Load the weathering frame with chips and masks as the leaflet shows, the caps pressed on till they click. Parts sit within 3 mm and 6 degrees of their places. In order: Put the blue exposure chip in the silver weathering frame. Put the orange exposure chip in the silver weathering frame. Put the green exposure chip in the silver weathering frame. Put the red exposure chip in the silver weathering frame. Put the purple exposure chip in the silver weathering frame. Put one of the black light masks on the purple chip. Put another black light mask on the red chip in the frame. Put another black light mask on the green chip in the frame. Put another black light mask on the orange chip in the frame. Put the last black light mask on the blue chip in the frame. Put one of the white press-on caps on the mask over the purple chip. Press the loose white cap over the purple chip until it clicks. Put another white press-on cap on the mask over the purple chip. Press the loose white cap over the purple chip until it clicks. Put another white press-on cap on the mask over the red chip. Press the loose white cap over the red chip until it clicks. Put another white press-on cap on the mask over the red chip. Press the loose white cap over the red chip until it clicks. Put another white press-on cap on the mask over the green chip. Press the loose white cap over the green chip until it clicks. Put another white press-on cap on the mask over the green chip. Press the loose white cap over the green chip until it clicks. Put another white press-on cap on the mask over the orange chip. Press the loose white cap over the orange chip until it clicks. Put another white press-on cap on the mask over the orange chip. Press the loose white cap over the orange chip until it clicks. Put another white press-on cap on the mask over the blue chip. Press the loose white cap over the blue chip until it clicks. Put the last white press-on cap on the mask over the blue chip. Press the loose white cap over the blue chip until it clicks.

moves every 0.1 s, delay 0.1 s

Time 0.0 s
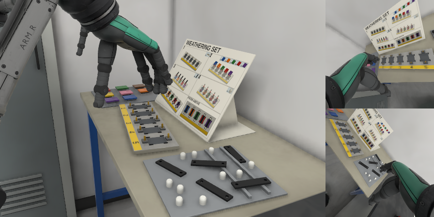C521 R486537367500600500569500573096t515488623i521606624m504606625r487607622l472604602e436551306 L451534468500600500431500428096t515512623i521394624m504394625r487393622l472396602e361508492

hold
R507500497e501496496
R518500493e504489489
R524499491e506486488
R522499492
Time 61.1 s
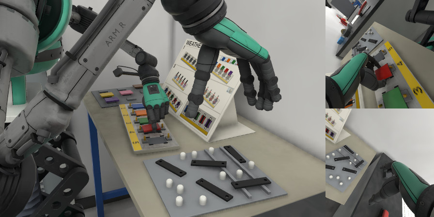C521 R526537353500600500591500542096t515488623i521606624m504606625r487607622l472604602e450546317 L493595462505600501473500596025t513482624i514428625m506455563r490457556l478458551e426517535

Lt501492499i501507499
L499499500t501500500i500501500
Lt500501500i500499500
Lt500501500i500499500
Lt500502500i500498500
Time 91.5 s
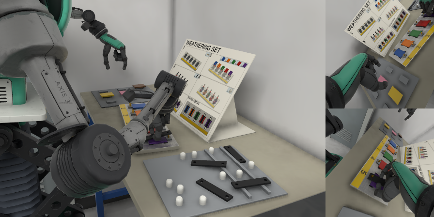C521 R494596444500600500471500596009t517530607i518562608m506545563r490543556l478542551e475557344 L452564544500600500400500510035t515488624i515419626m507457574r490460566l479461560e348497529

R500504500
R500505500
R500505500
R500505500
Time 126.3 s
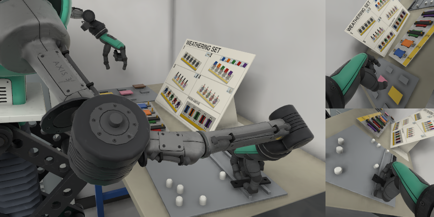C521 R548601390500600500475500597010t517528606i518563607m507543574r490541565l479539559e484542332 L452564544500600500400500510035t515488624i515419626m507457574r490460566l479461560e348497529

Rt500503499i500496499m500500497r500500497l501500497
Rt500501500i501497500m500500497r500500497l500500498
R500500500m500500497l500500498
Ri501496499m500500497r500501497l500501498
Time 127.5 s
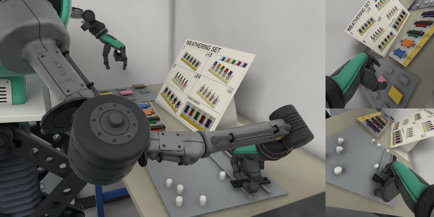C521 R549600390500600500475500597009t518530606i518563608m507545565r490542558l478541553e484542332 L452564544500600500400500510035t515488624i515419626m507457574r490460566l479461560e349497529

Rt500503498m500500498r500501498l500501499
R500493500i501494497l500501499
R500480501
R495469508
R487467520
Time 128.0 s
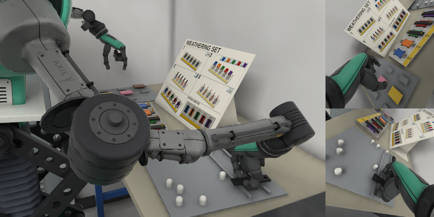C521 R549597390500600500475500597009t518530606i518563608m507545563r490543556l478542551e484541331 L452564544500600500400500510035t515488624i515419626m507457574r490460566l479461560e349497529

R478475533500499500500
R473487542
R471497546
R470500547
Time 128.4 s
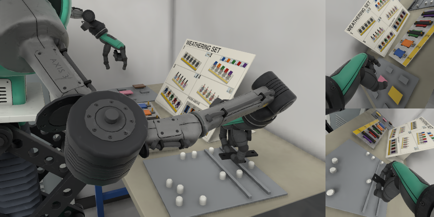C521 R539587404500600500474500597009t518530606i518563608m507545563r490543556l478542551e484542331 L452564544500600500400500510035t515488624i515419626m507457574r490460566l479461560e348497529

R470500547500499500500
R470500547
R470500547
R470500547501499500500
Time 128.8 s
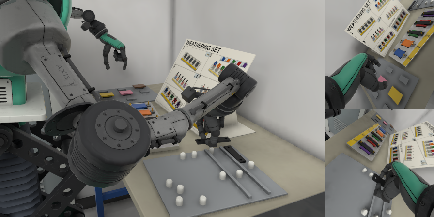C521 R528588421500600499473501596009t518530606i518563608m507545563r490543556l478542551e484545336 L452564543500600500400500510035t515488624i515419626m507457574r490460566l479461560e349497529

R470500547
R470499546
R470499546500499500500
R470500546
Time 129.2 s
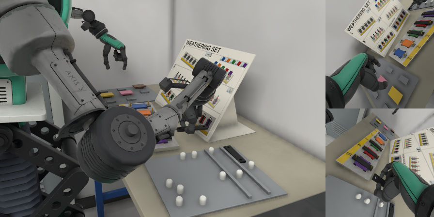C521 R516588439500600500473500596009t518530606i518563608m507545563r490543556l478542551e485551346 L452564544500600500400500510035t515488624i515419626m507457574r490460566l479461560e349497529

R470500547
R469500547
R469500547501499500500
R470499546
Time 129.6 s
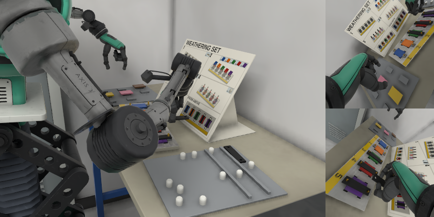C521 R503588458500600499472501596009t518530606i518563608m507545563r490543556l478542551e485555359 L452564544500600500400500510035t515488624i515419626m507457574r490460566l479461560e349497529

R470499546
R470499546500499500500
R469500547
R470500547
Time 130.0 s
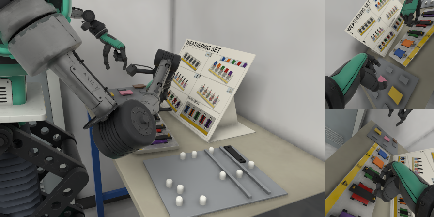C521 R491588477500600499470501596009t518530606i518563608m507545563r490543556l478542551e484557375 L452564544500600500400500510035t515488624i515419626m507457574r490460566l479461560e349497529

R472502543
R476506537
R482510526
R491512513
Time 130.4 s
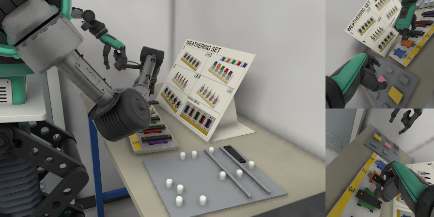C521 R479589494500600499470501595009t518530606i518563608m507545563r490543556l478542551e480556391 L452564544500600500400500510035t515488624i515419626m507457574r490460566l479461560e349497529

R497510504
R500507500
R500503500
hold
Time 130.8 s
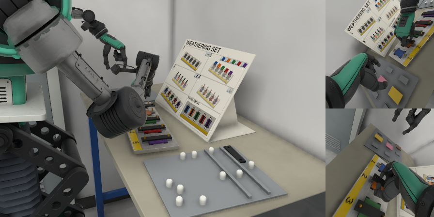C521 R477593498500600500470500595009t518530606i518563608m507545563r490543556l478542551e478556394 L452564543500600500400500510035t515488624i515419626m507457574r490460566l479461560e349497529

hold
hold
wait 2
R500501499
R500502498500499500500
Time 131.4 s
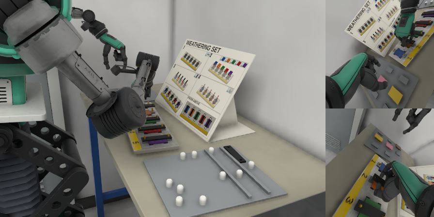C521 R477593498500600500470500595009t518530606i518563608m507545563r490543556l478542551e478557394 L452564544500600500400500510035t515488624i515419626m507457574r490460566l479461560e348497529

R500504498
R500504499
R500504500
R500504500
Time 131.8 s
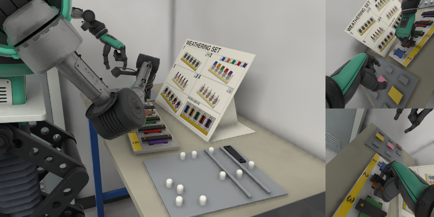C521 R477595498500600500469500595009t518530606i518563608m507545563r490543556l478542551e478557393 L452564544500600500400500510035t515488624i515419626m507457574r490460566l479461560e349497529

R500505500
R500506500
R500506499t499505498i501494499m500500499
R500505499
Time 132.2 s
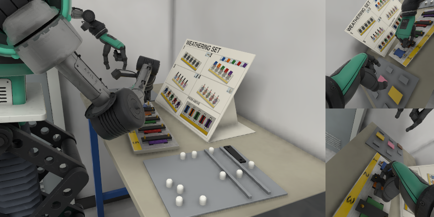C521 R477596498500600500469500595008t518530606i518562607m507545563r490543556l478542551e477557393 L452564544500600500400500510035t515488624i515419626m507457574r490460566l479461560e348497529

R500504499
hold
hold
hold
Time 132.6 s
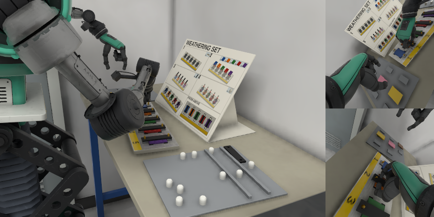C521 R477598498500600500469500595008t517531607i518562608m507545562r490543556l478542551e477557393 L452564544500600500400500510035t515488624i515419626m507457574r490460566l479461560e349497529

Rt500502499i501497499
Rt500501500i500499500
Rt500499500i500501500
Rt500498500i500502500
Rt500497500
Rt500496500i500502499
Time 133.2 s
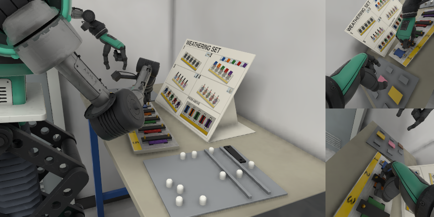C521 R477598498500600500469500595010t517530607i518564609m507545562r490543556l478542551e477557393 L452564544500600500400500510035t515488624i515419626m507457574r490460566l479461560e349497529

Ri499504499m500499504r500498503l501498502
Ri499504499m500499506r500499503l500499503
Ri499502500m500500506r500497504l501498505
Rm500500506r500499505l500499503
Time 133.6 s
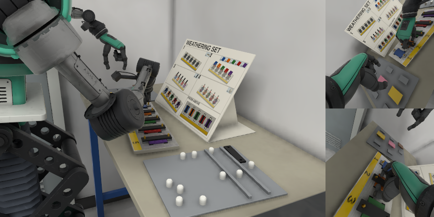C521 R477598498500600500469500595015t518526607i517569608m507544567r490542559l478541554e477557393 L452564544500600500400500510035t515488624i515419626m507457574r490460566l479461560e349497529

Rm500500506r500499505
Rr500500504l500500502
R500499500
R500498500r500500502
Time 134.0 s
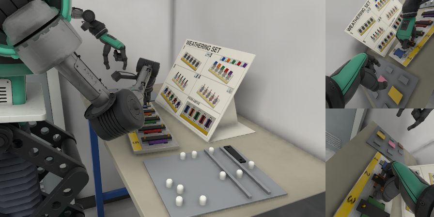C521 R477598498500600500469500595016t517526607i517569608m507544573r490540564l478540557e477557393 L452564544500600500400500510035t515488624i515419626m507457574r490460566l479461560e349497529

R500491500r500500501l501500502
R500480500
R500478499
R500487499
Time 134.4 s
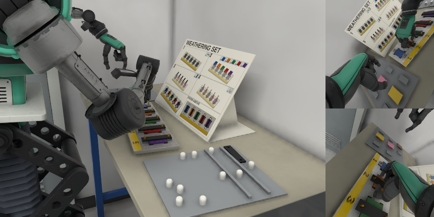C521 R477593498500600500469500595016t517526607i517569608m507544574r490540566l479540559e478556393 L452564544500600500400500510035t515488624i515419626m507457574r490460566l479461560e348497529

Rl500499500
hold
hold
R510485491t499494500i499505500
R520472481t498489502i498511501
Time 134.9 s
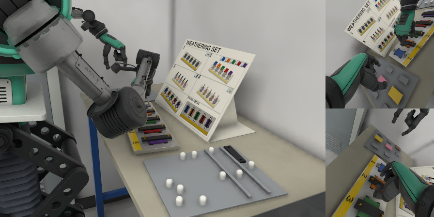C521 R477591497500600500469500595016t517525607i517569608m507544574r490540566l479539559e479556393 L452564544500600500400500510035t515488624i515419626m507457574r490460566l479461560e349497529

R531476471500499500500t497485509i498515509
R537490465500499500500t499486514i499516517
R540498461t500484514i500513514
R540499461t501482509i500514507
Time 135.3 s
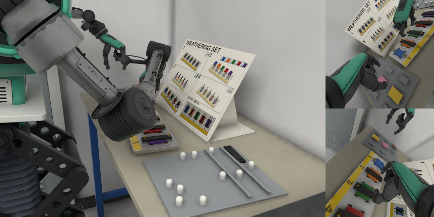C521 R490583486501600500469500595043t515508619i515589622m507544574r490540566l479539559e485555382 L452564544500600500400500510035t515488624i515419626m507457574r490460566l479461560e349497529

R540500461t502484503i500512501
R540500461500499500500t500490499i501510498
R540500461t499495498
R540500462i500503499
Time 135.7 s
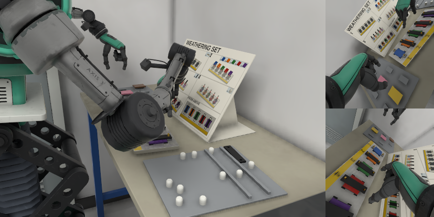C521 R504583472500600501468500595068t517490624i515602625m507544574r490540566l479539559e488553373 L452564544500600500400500510035t515488624i515419626m507457574r490460566l479461560e348497529

R540500462
R540499462
R540499461t500499500
R540499461
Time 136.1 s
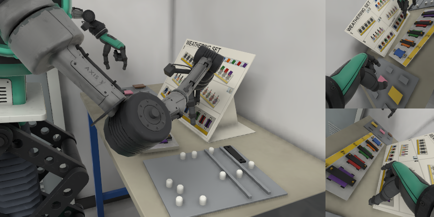C521 R523583455500600501468500595071t515488623i515605624m507544574r490540566l479539559e492549362 L452564544500600500400500510035t515488624i515419626m507457574r490460566l479461560e348497529

R540500462500499500500
R540500462
R539500462
R538502463
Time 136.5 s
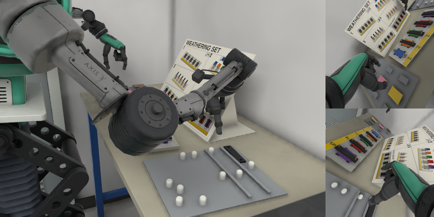C521 R539583439500600501467499594072t515488623i515605624m507544574r490540566l479539559e495545357 L452564544500600500400500510035t515488624i515419626m507457574r490460566l479461560e348497529

R531511469
R523518478
R512519488
R505515496
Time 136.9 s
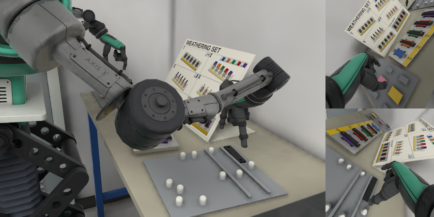C521 R551587429500600501467499594072t515488623i515605624m507544574r490540566l479539559e496543357 L452564543500600500400500510035t515488624i515419626m507457574r490460566l479461560e348497529

R500509500
R499505500
R500502500
hold
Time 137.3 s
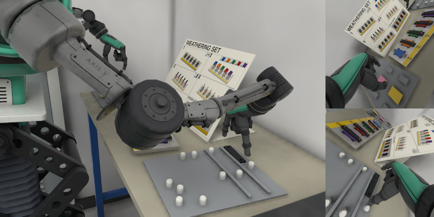C521 R552591428500600500467500594072t515488623i515605624m507544574r490540566l479539559e496543357 L452564544500600500400500510035t515488624i515419626m507457574r490460566l479461560e348497529

hold
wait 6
R499500500t500503501i500497501
R499501499500504500500
R498503499500507500500
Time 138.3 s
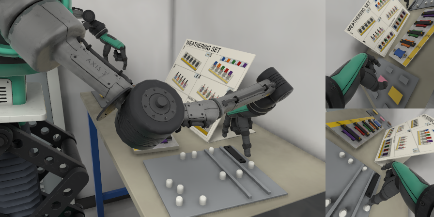C521 R552592428500600500467500594071t515488623i515605624m507544574r490540566l479539559e496543357 L452564544500600500400500510035t515488624i515419626m507457574r490460566l479461560e349497529

R499505499500506500500
R499505500
R500505500
R500505500
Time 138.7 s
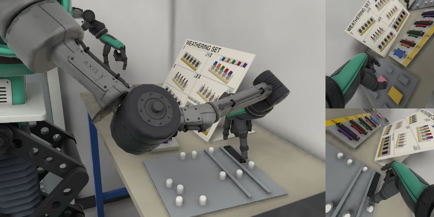C521 R551593428500600500474500596068t515490624i515603625m507544574r490540566l479539559e495545356 L452564543500600500400500510035t515488624i515419626m507457574r490460566l479461560e349497529

R500506500
R500506500
R500505500
R500505500
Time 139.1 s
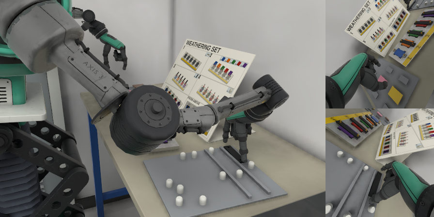C521 R551596428500600500474500596068t515490624i515603625m507544574r490540566l479539559e494545356 L452564544500600500400500510035t515488624i515419626m507457574r490460566l479461560e349497529

R500505500
R500505500
R500503500
hold
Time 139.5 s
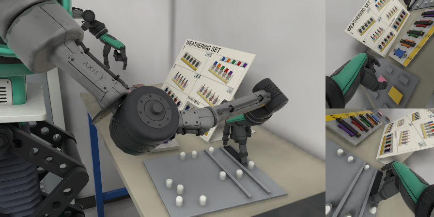C521 R551598428500600500474500596068t515490624i515603625m507544574r490540566l479539559e494546357 L452564544500600500400500510035t515488624i515419626m507457574r490460566l479461560e349497529

hold
R500499499t500506501i500494501
Rt500508501i500492501
R500499500
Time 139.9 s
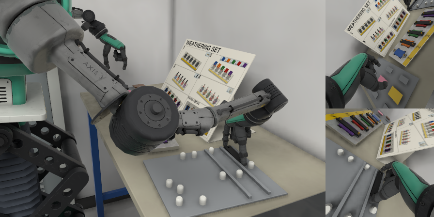C521 R551598427500600500474500596062t515494624i515598625m507544574r490540566l479539559e494546357 L452564544500600500400500510035t515488624i515419626m507457574r490460566l479461560e349497529

Rt500502500i500499500
Rt500503501i500497501m500500499r500500499l500501499
Rm500500498r500500498l500501498
Rt500505501i500495501m500500497r500500497
Rr500501498
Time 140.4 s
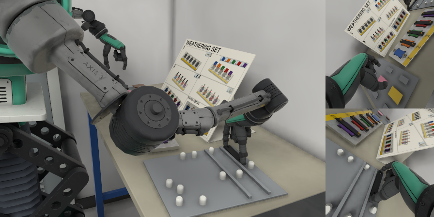C521 R551598428500600500474500596061t515494624i515598625m507544572r490540564l478540558e494546357 L452564544500600500400500510035t515488624i515419626m507457574r490460566l479461560e349497529

hold
R501500501500502500500
R502500505500506500500
R503500507500510500500
R503500508500513500500
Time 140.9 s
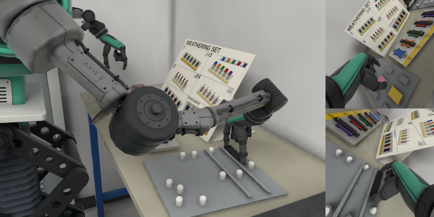C521 R552598429500600500479500598061t515494624i515597625m507544571r490541563l478540557e494546357 L452564543500600500400500510035t515488624i515419626m507457574r490460566l479461560e349497529

R503500508500514500500
R503500508500515500500
R503500508501515500500
R503500507501514500500
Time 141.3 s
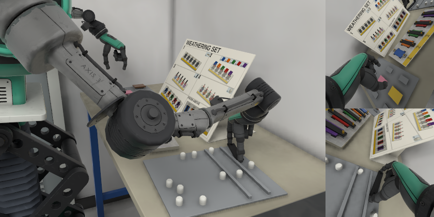C521 R553598432500600500496500600061t515494624i515597625m507544571r490541563l478540557e492547356 L452564544500600500400500510035t515488624i515419626m507457574r490460566l479461560e349497529

R502500506500510500500
hold
hold
hold
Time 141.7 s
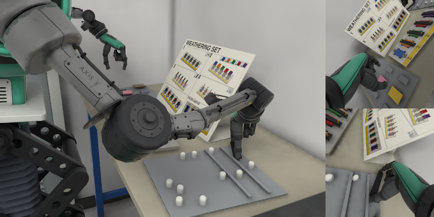C521 R554598434500600500510500599062t515494624i515597626m507544571r490541563l479540557e491549356 L452564543500600500400500510035t515488624i515419626m507457574r490460566l479461560e349497529

Rt500504501i500497501r500500499l501500499
Rt500501500i500499500r500500499l500500499
Rt500499500i500501500r500500501l500500501
Rt500499500r500500501l500500501
Rt500498500i500502500
Rt500498500i500502500
Rt500497500i500503500
hold
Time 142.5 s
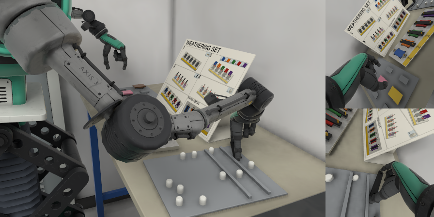C521 R554598434500600500510500599067t515491624i515601625m507544571r490541564l478540558e491549356 L452564544500600500400500510035t515488624i515419626m507457574r490460566l479461560e348497529

hold
R500499500
R500498500
R500495500
R500492500t500501500m500500502r500500501l500500501
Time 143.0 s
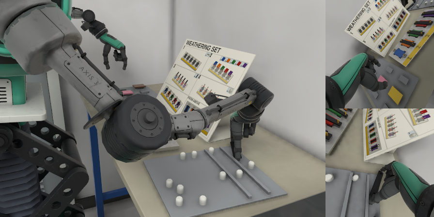C521 R554598434500600500510500600067t515490624i515600626m507544571r490541564l478540558e491549356 L452564544500600500400500510035t515488624i515419626m507457574r490460566l479461560e349497529

R500488500r500500502
R500486500m500500503
R500489500l501500501
hold
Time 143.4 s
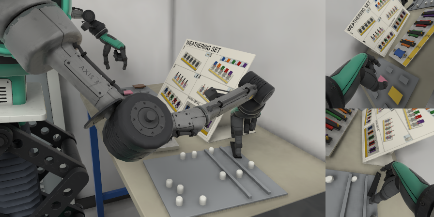C521 R554593434500600500510500599066t515491624i515600626m507544573r490541565l478540559e492548355 L452564544500600500400500510035t515488624i515419626m507457574r490460566l479461560e349497529

Rl501499501
hold
hold
R500500501500507500500t500509501i500497500
R500500502500513500500t500513501i500491500
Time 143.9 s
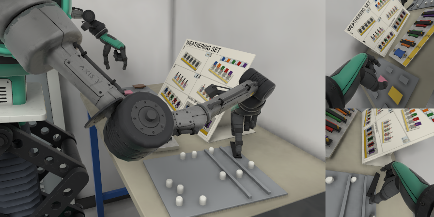C521 R554592434500600500511500599066t515491624i515600626m507544574r490541566l479539560e492548355 L452564544500600500400500510035t515488624i515419626m507457574r490460566l479461560e349497529

R500500502500517500500t500513496i500492499
R500500502500519500500t500511490i500495498
R500500502500520500500t501512484i500494490
R500500502500519500500t501510486i501489482
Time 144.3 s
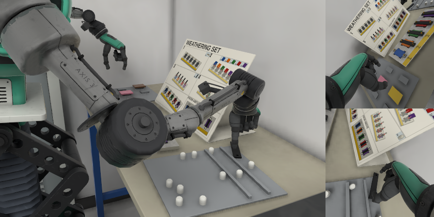C521 R554593435500600500535500594043t515509618i515589625m507544574r490541566l479539560e489549353 L452564544500600500400500510035t515488624i515419626m507457574r490460566l479461560e349497529

R500500501500519499500t500505492i501490484
R500501501500519499500t500504497i500496493
R500501502500519500500t500503499i500496498
R500501502500519500500t500504499i500499500
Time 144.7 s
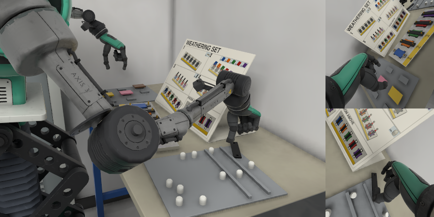C521 R554593436500600501561500579027t516518607i516577608m507544574r490541566l479539560e485553353 L452564543500600500400500510035t515488624i515419626m507457574r490460566l479461560e349497529

R500501501500519500500t500501500i500500499
R500501501500519500500i500498499
R500502501500519500500t501503500i501495499m500500498r500500499l500501499
R500502501499519500500t500500499i500499500m499500500r500499500l500501500
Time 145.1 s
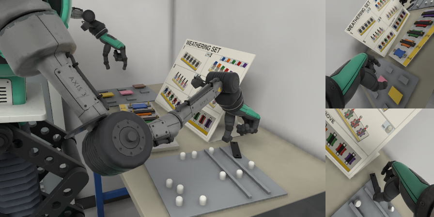C521 R554593436500600501580499560024t516520607i516574607m507544574r490541565l479539559e482556355 L452564544500600500400500510035t515488624i515419626m507457574r490460566l479461560e349497529

R499502501499519500500t500499500
R500502501499519499500m500500501r500500501l500500501
R500502501500519499500
R500502501500519500500
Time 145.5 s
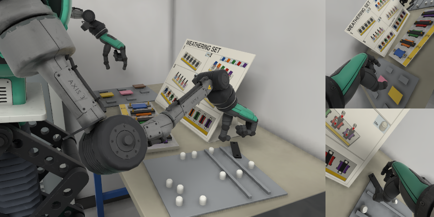C521 R554594437501600501593499536025t516519607i516575607m506544574r490540566l479540560e480559360 L452564544500600500400500510035t515488624i515419626m507457574r490460566l479461560e349497529

R499501500499519500500
R499501500499519500500
R499502500499519500500
R500502500500518500500
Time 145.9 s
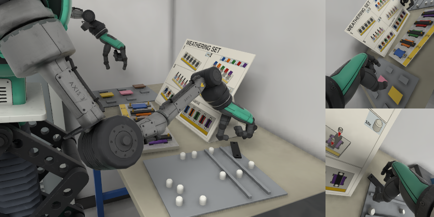C521 R554595437500600500599500510025t516519607i516575607m506544574r490540566l479539560e478561367 L452564544500600500400500510035t515488624i515419626m507457574r490460566l479461560e349497529

R500502501500517500500
R500503500499515500500
R500502500499509500500
R500501500
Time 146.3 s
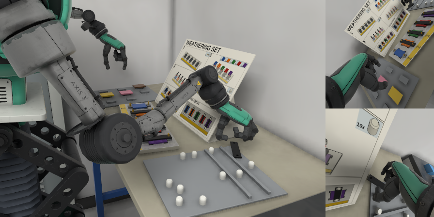C521 R554596437500600500600500490025t516519607i516575607m506544574r490540566l479539560e477561372 L452564544500600500400500510035t515488624i515419626m507457574r490460566l479461560e349497529

hold
R500500500500500500500
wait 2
R501507499t501505500i501495500
R502514498
R502516498i501495500
